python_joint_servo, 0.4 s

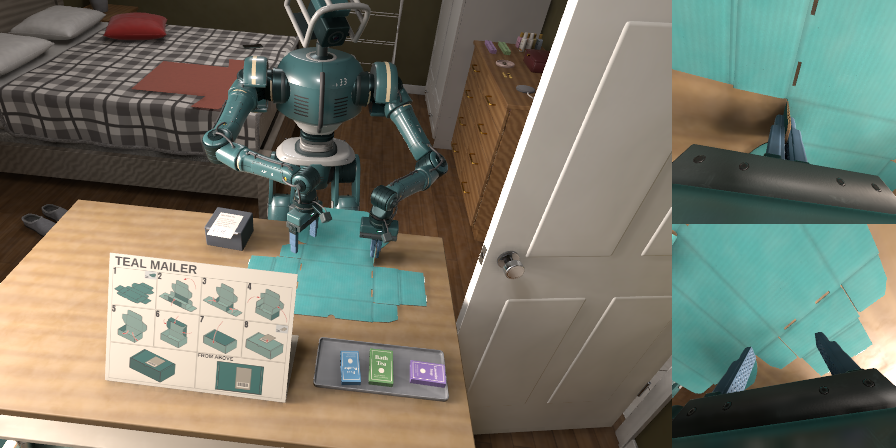R joints 76 17 -82 78 75 -91 6, 515 -54 99, 1 0 -100, 80 -60 1, 84. L joints 51 29 -56 86 56 -98 36, 498 167 36, -1 -1 -100, -15 -99 1, 2. Torso joints 426. Base. Camera 1552 -88 973, -78 9 -61, 7 100 7
right.servo_j([1.319, 0.299, -1.429, 1.353, 1.311, -1.580, 0.104])
right.gripper.move(0.084)
left.servo_j([0.887, 0.506, -0.981, 1.498, 0.977, -1.709, 0.622])
left.gripper.move(0.002)
torso.move(0.426)
base.move(0.000, 0.000, 0.000)

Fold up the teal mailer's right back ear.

right.servo_j([1.275, 0.526, -1.339, 1.727, 1.329, -1.688, 0.796])
left.servo_j([0.957, 0.491, -1.022, 1.371, 1.012, -1.667, 0.243])
left.gripper.move(0.000)
